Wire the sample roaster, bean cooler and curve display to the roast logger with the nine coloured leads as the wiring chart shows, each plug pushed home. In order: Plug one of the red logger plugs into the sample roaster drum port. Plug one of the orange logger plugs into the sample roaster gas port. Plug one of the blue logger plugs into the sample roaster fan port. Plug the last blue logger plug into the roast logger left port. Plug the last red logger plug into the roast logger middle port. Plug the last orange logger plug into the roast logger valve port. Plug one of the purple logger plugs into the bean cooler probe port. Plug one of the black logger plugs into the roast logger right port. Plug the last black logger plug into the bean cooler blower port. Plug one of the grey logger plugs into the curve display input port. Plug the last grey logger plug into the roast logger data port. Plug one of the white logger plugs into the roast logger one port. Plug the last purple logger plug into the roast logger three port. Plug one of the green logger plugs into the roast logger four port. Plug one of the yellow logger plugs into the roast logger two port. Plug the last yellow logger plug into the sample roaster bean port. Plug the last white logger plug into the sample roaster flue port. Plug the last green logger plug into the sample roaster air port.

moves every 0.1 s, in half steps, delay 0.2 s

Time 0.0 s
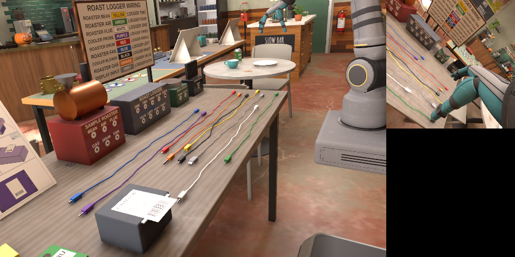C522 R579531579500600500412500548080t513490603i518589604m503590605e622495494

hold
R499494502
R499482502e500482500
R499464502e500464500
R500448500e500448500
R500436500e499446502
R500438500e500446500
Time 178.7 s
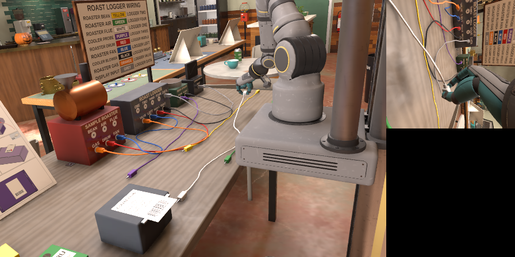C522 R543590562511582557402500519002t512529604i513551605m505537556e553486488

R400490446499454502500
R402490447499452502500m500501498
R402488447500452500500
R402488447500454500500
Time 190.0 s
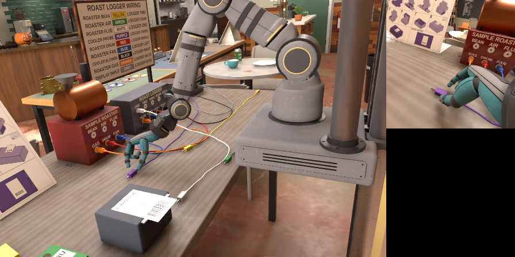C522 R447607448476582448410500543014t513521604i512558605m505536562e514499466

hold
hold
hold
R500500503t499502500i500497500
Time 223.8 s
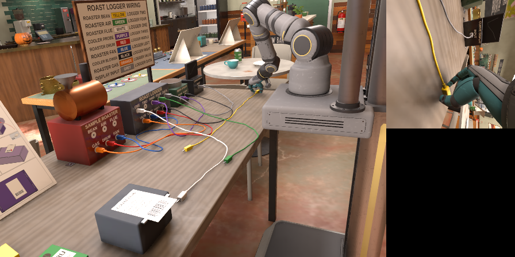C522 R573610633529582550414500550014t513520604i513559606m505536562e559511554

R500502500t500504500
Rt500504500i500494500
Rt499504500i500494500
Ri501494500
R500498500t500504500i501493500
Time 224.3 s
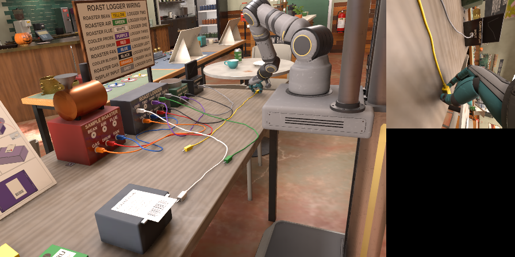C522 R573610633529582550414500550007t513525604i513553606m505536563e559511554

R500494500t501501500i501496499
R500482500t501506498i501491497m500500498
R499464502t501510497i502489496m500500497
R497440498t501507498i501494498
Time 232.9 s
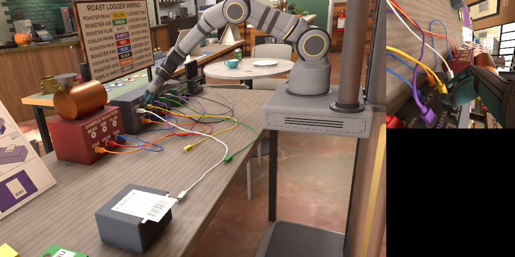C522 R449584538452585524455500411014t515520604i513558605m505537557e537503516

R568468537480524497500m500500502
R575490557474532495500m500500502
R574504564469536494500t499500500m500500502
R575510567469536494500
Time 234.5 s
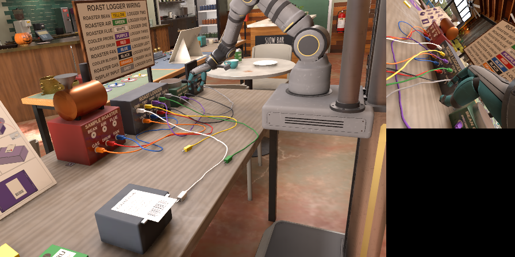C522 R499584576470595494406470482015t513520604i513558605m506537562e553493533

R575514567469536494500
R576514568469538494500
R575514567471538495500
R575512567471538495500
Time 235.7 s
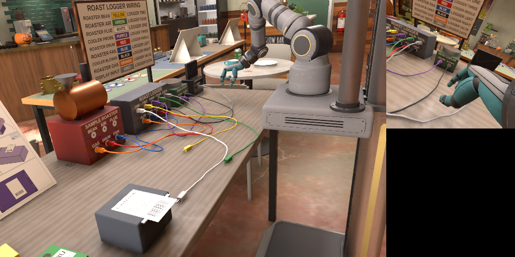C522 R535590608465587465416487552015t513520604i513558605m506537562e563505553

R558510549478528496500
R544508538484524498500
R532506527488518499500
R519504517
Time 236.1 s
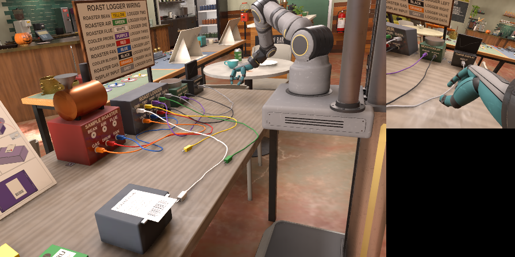C522 R545592617461583460425498567015t513520604i513558605m506537562e568510559

hold
hold
hold
hold
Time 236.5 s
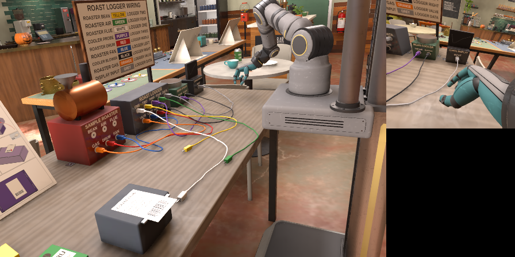C522 R548593619460582459429500570015t513520604i513558605m506537562e569511560

B500502500
B499507500
R498498499 B499515500
B498523500
B498531500
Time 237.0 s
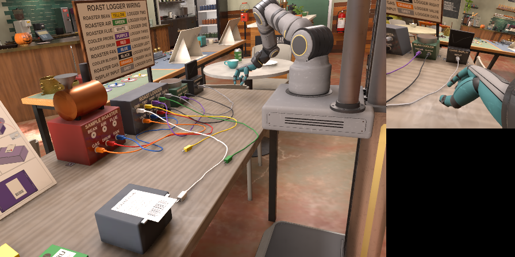C522 R547593616459582459429500570015t513520604i513558605m506537562e568511557

B497538500
B497546501
B496552501
B496557500
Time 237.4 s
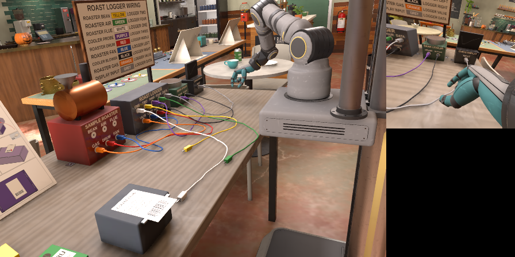C522 R541593602459582459429500570015t513520604i513558605m506537562e562511543

B495562500
B495567500
B495570501
B495572501
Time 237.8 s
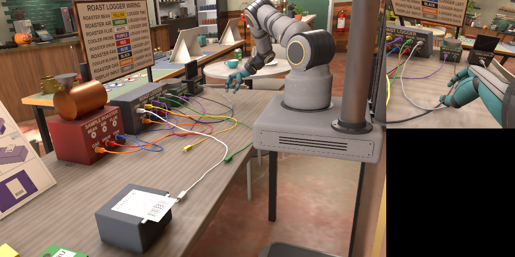C522 R530593574460582459428500570015t513520604i513558605m506537562e553511519

B495573500
B494574500
B494573500
B495572501
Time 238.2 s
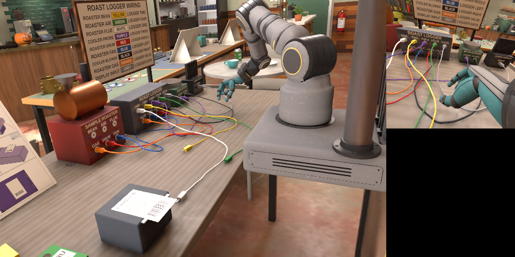C522 R520593549460582459428500570015t513520604i513558605m506537562e542511490

B495570501
B495567500
B495562500
B496557500
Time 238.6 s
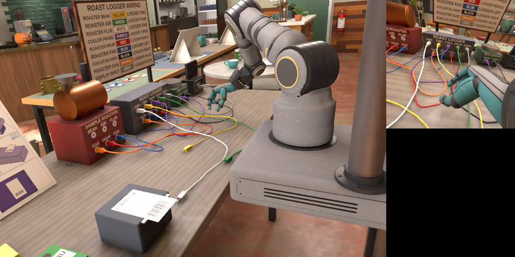C522 R509593521460582459428500570015t513520604i513558605m506537562e531511462

B496552501
B497546500
B497538500
B498531500
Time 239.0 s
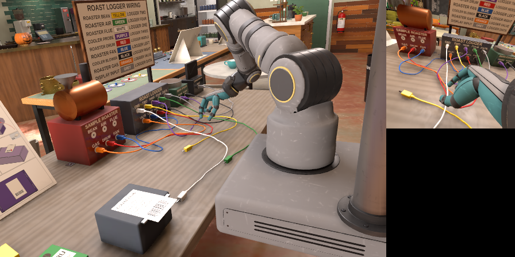C522 R501592498460582459428500570015t513520604i513558605m506537562e523511441

B498523500
B499516500
hold
hold
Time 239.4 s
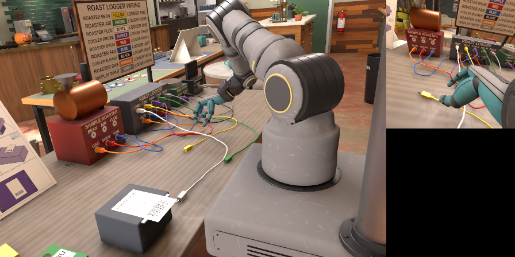C522 R498592490460582459428500570015t513520604i513558605m506537562e519511432

hold
hold
hold
hold
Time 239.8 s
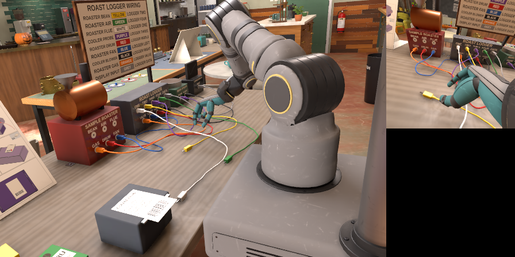C522 R498593490460582459428500570015t513520604i513558605m506537562e519511431

hold
R494508495500498500500
R484520491500496500500
R473534482500492500500
R467544477500490500500
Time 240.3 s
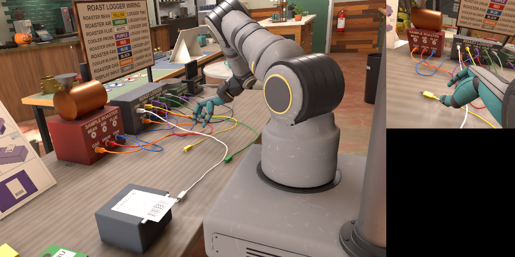C522 R497594489460582459428500569015t513520604i513558605m506537562e519512431

R462550474500490500500
R462552474500490500500
R468548476500492500500
R476542482
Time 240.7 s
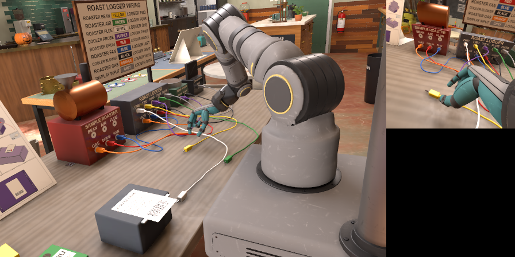C522 R491602485462582456424500565015t513520604i513558605m506537562e516516432

R484534485
R489528489
R493520492
hold
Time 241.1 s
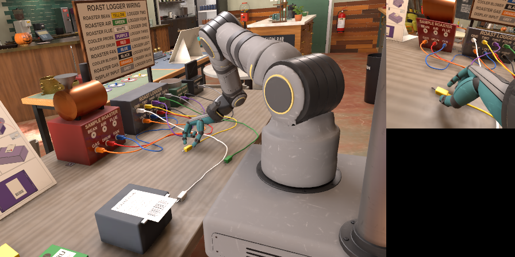C522 R488608483463582456422499563015t513520604i513558605m506537562e515519432

hold
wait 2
Rt500504500i500496500
R500500500
R500502500i500496500
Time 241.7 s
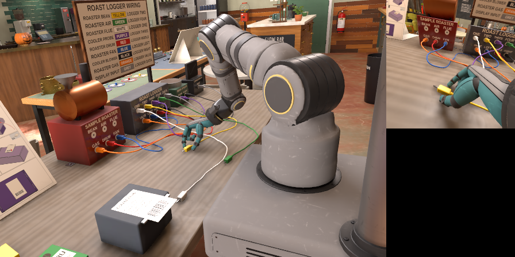C522 R487609482463582456423499563014t513521604i513558605m506537562e515520432

Rt500503500i500495500
Rt500503500
Ri500495500
R500498500t500503500i501495500
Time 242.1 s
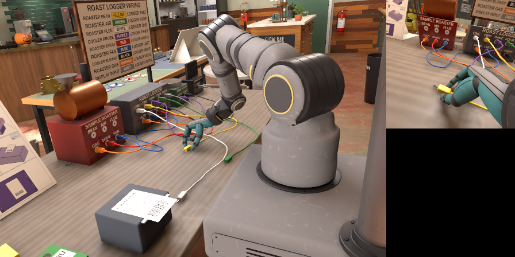C522 R487610482463582456423499563006t513525604i513552605m506537562e515520432

R500494500t500503500i501495500
R500482500t500501500i501498499
R498466499t500505499i501494498m500500499
R498442499t500510497i501490496m500500497
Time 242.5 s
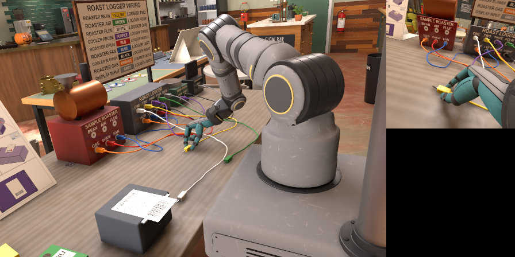C522 R487609482463582456423500563005t513526605i514550606m506537562e515519432

R497424498500502500500t501512496i501489496
R488416493502508507500t502513496i502488496m500500497
R476422489506518515500m500500497
R465442483509526522500
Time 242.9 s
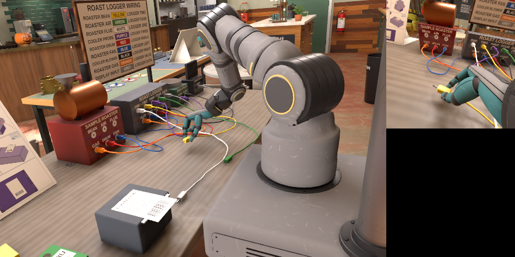C522 R487598482462582457424499564003t513527604i513549605m506537559e514511429

R459466481509530527500t501513496i502487495m500500497
R456482479508532529500
R455490480511534529500m500500498
R454492478509536527500m500500498
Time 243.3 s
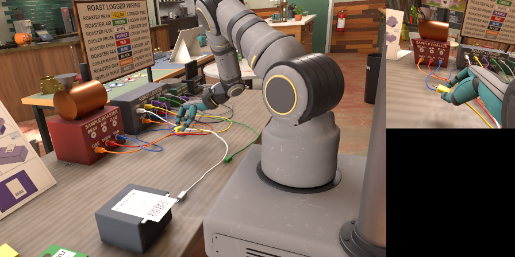C522 R480590479445577468436485575003t513527604i514548605m506537556e514503424

R453492476509536527500
R450492477508538526500m500500498
R447492477507538523500
R445490476505542519500
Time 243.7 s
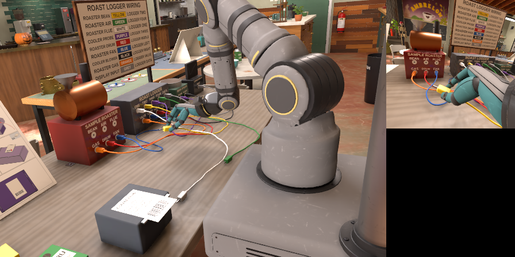C522 R471588476428568486456472586003t513527604i514548605m506537554e513500421

R443488476501544516500
R439488474496544509500
R438488475492544504500
R438488475488544499500
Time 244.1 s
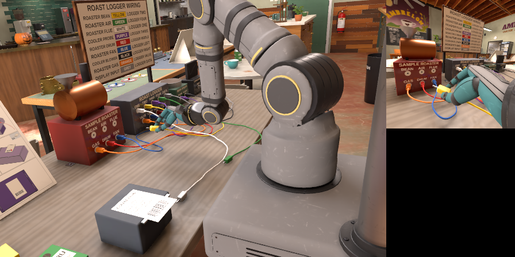C522 R462586473421561505481467593003t513527604i514548605m506537553e509497416

R441488475484544495500
R443488476482542491500
R444486477479540489500
R446486481475538486500
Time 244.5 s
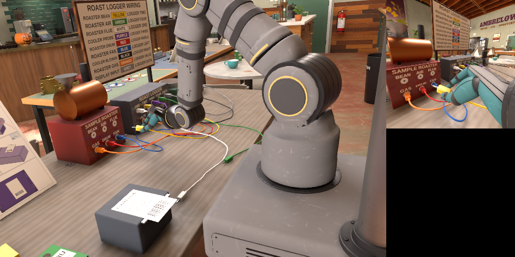C522 R452585470425563520505475597003t513527604i514548605m506537553e505493407

R448486483474536485500t503513496m500501499
R448486483472536484500
R446486481474536485500
R439490484475534486500
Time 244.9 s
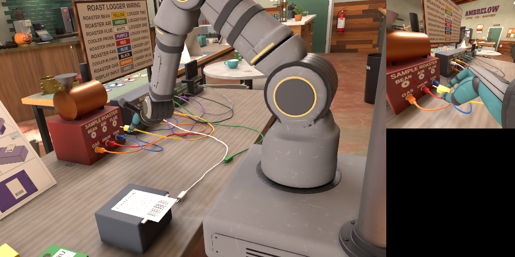C522 R444583467436573525524487596003t514527604i514548605m506538553e501490397

R434500487476530489500
R433518499480522490500
R437534510485514493500
R448536518
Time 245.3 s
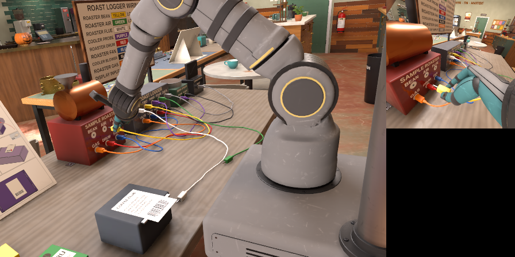C522 R433583465446580525540498592004t514527604i514548605m506538553e495494392

R461530518
R479518511
hold
R498502503
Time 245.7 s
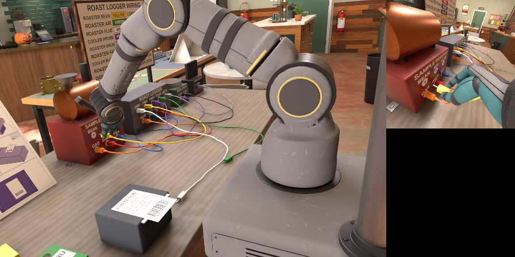C522 R426588467448582524543500590004t514527604i514548605m506538553e491502397

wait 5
R502498501
hold
hold
R492498507499500494500
R483498512497500490500
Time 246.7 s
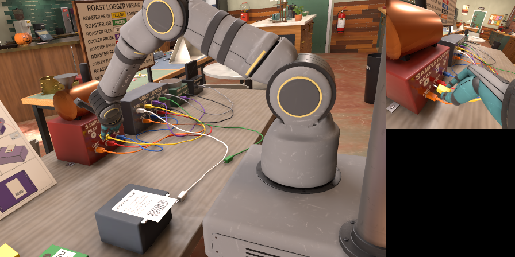C522 R425588468448582524543500590004t514527604i514548605m506538553e491502397

R475500516497500490500
R475498516498500493500
R477500513498500496500
R483498509
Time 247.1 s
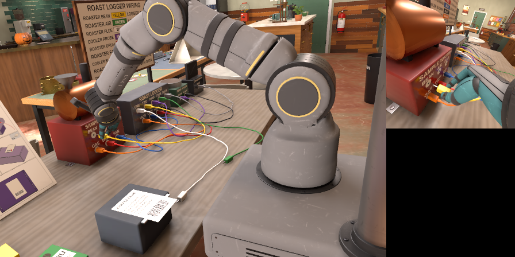C522 R423588470452584523543499590004t514527604i514548605m506538553e490506400

R488500506
hold
hold
hold
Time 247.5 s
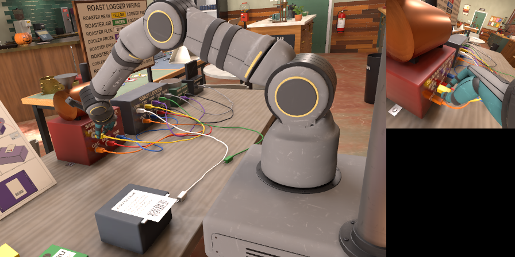C522 R420588471453585523543499590003t513527604i513548605m506538553e490508402

R493500502t503516494i503485494
R490500503t504525489i505477489m500499501
R486500502t504527488i505475487
R484500501i505474486
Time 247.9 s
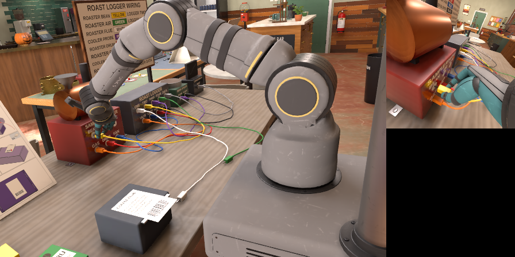C522 R420588471453585523543499590003t513528604i514548605m506538553e490508402

R486498502
R484500501m500501499
R483500502
R480500503
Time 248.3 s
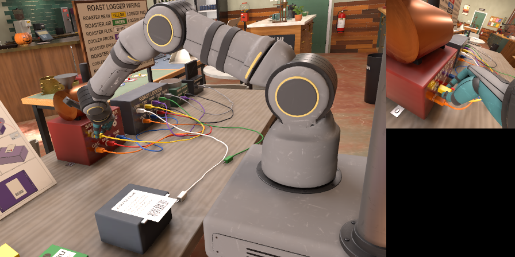C522 R419588471453585523543499590002t512528604i513549605m506537553e489510403

R479500504
R478500506
R478502506
R481500505
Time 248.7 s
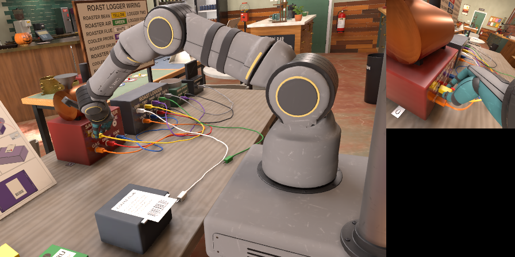C522 R417588472453585523543499590002t512529604i513549605m506538552e489511403

R479500501
R480500497t506525489i506473486
R485502496
R488502499
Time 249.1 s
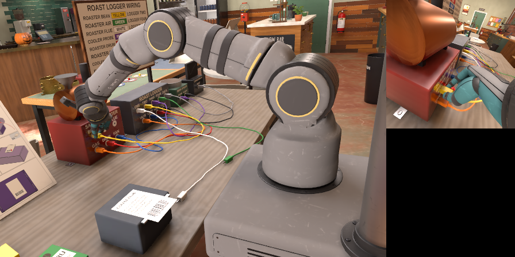C522 R417588472454585523544499590002t509529603i513549605m506538552e489512404

hold
R490502500
hold
hold
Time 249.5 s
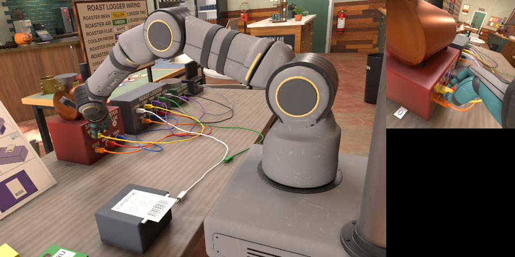C522 R417588472453585523543499590002t509530603i513550606m506538552e489512403

hold
R490502500t503513496i503485495
R492502501t499500500i500499500
R493502502t500499500i500501500
R496502505t501498500i500501499
R502502504t501498500i500501499
R506496502t501497500i500502500
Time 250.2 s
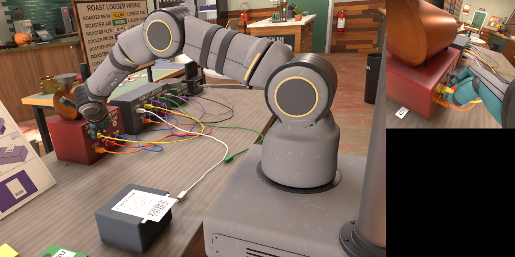C522 R416588472453585523543499590005t509528603i513552606m506538552e489512403

R511484499t502492501i500507500m500499504
R518470493t503492501i500506500m500500504
R533450487500498500500t503495501m500499504
R547440478502494501500t502499500i500501500m499499506
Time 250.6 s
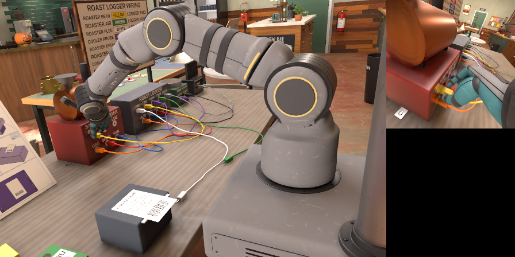C522 R417587472453585523543500590013t511522604i513557606m506538555e490509403

R571454464505484504500m499499506
R590480448509474504500
R598504441509468504500m500500502e534426426
R598518441508466503500m500500501e531444436
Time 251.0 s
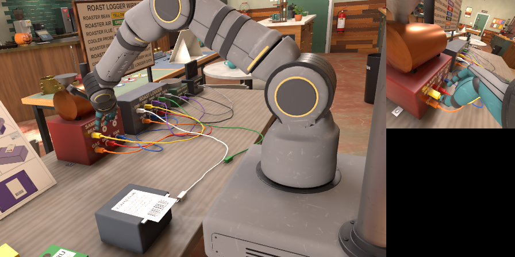C522 R427579467449583522535497593014t512520604i513559606m505536561e496495397

R595526445503466502500e542454474
R597528446502462501500e561456516
R594526446503456502500
R587524446503452502500
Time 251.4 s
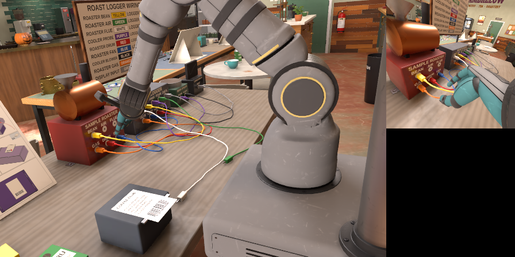C522 R443582457444582515517493598014t512521604i513559606m505536562e503486391

R579522447500448503500
R571520451499448502500
R567518455497448500500
R564516459498450499500
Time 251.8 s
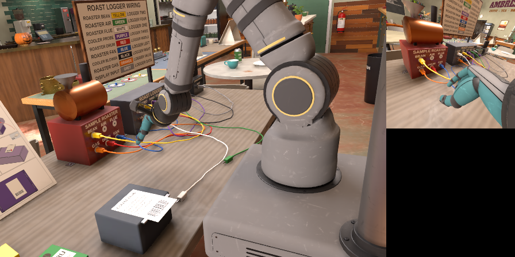C522 R457586448441581500489492599014t512521604i513558606m505536562e514481398

R564516463498450499500
R561516463498450499500
R560516465497450498500
R558514467497450498500
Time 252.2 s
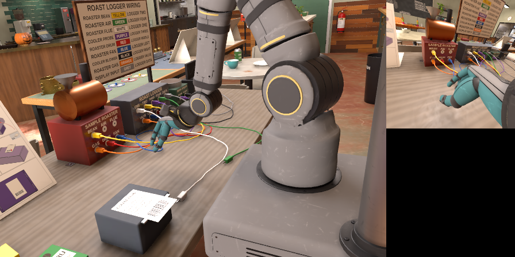C522 R468589440445582483461493592014t512521604i513558606m505536562e521481403

R557514468495448496500
R554514469495448496500
R553514470495450496500
R550514471497450498500
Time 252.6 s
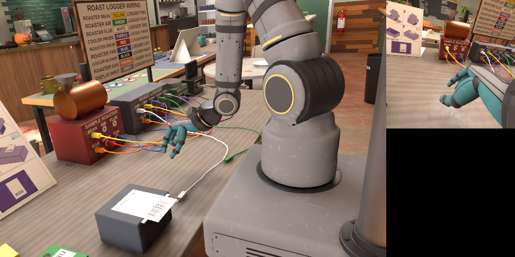C522 R478591434454582466437496577014t512521604i513558606m505536562e526481407

R549514472497452498500
R544512476497456498500
R539512479498462496500
R528508483498472496500
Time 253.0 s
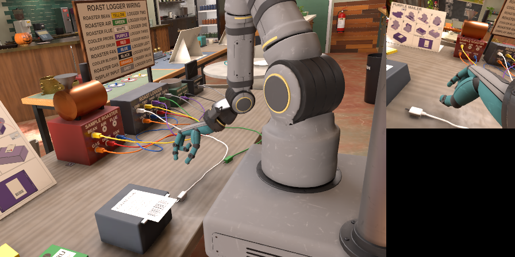C522 R487593428466582454418498557014t512521604i513558606m505536562e528483411

R520506487500480497500
R510502493498488499500
hold
hold
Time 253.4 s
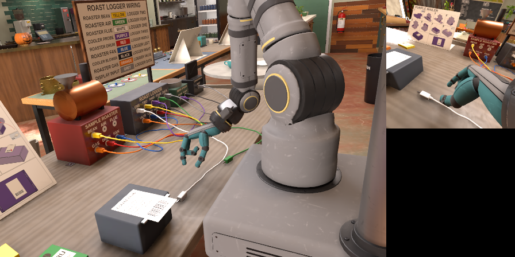C522 R491595425474582449411500545014t512521604i513558606m505536562e528484413

R499500502
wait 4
R497500500
hold
hold
hold
R493510490
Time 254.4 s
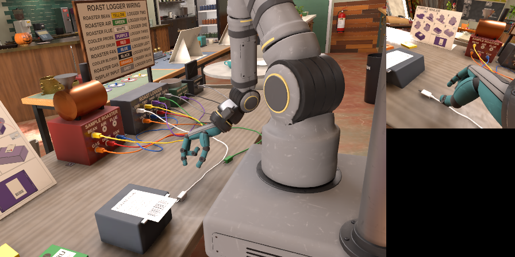C522 R491595425474582449410500545014t512521604i513558606m505536562e528485413

R487522477
R478538460
R472548451
R474552452
